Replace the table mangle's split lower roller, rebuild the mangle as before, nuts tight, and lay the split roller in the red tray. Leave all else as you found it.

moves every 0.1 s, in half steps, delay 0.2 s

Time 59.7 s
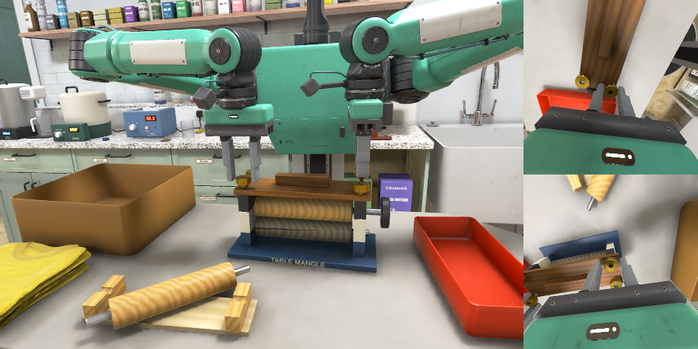C517 R489550402500600500408500539036e411489453 L542548403500600500518500598025e633479417

R501498502501622502500e507480502
R501498502498620501500
R501498502498620501500
R501498502500622500500e507480502
R501498502501622502500
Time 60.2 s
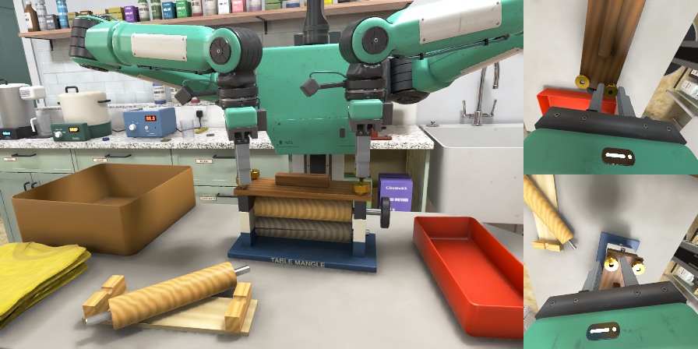C517 R489550403500600499506501600036e412482454 L542548403500600500518500598025e633480417

R501498502501622502500
R501498504501620502500e511476502
R501498502500622500500
R503498501498620501500
R501498504501620502500
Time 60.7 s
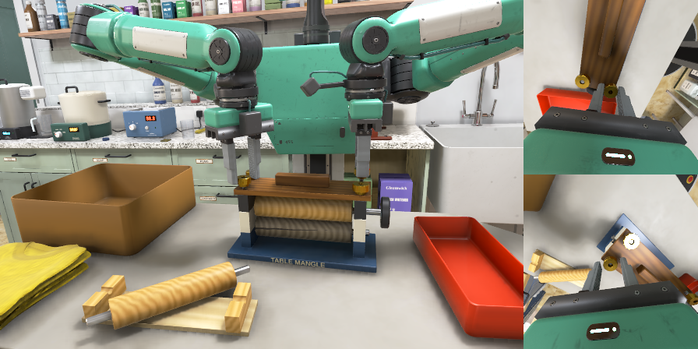C517 R489549402500600500592500539036e414476455 L542548403500600500518500598025e633480417

R501498504501622502500e517474500
R501498502501620502500
R503498501501622502500e520468503
R501498502501622502500
R501498502501622502500
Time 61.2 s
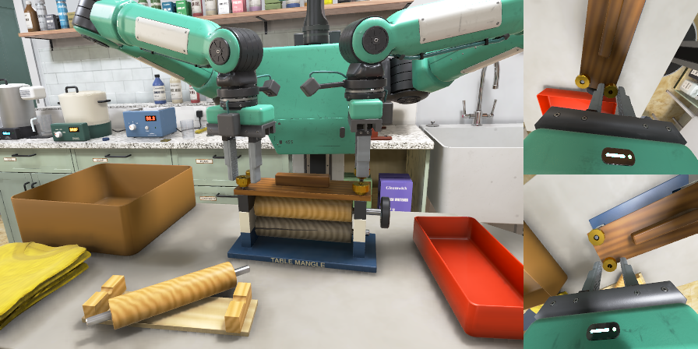C517 R489549403500600500583500444036e417470456 L542548403500600500518500598025e633479417

R501498502500622500500
R501498502499612503486e525466504
R501498502501574502500
R503498503500528500500
hold
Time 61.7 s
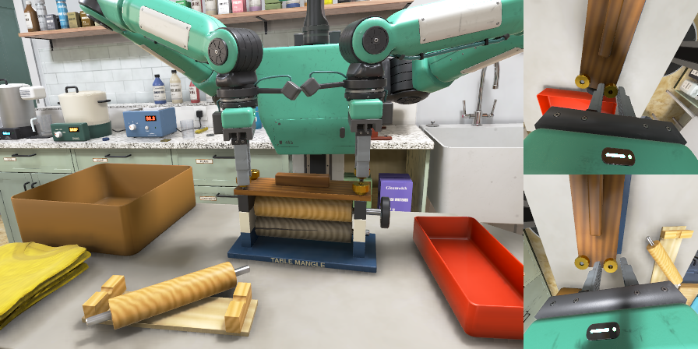C517 R489549403499600500482500402026e423460458 L542547403500600500518500598025e633479417

R503498501500490500500
R501498502500450500495
R501498502499406498500
R501498502499382498500e480536490
R498498501499376498500
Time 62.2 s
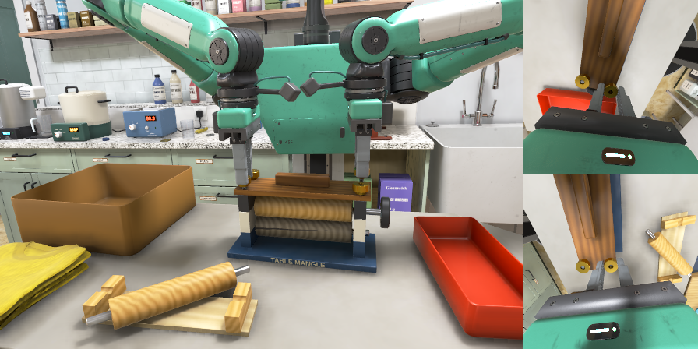C517 R489549403499600500499500400026e421463458 L542548403500600500518500598025e633479417

R500498500499376498500
R499498498499374498500e485538488
R501498497497376499500
R502498499497376499500
R503498501499378498500e490530491
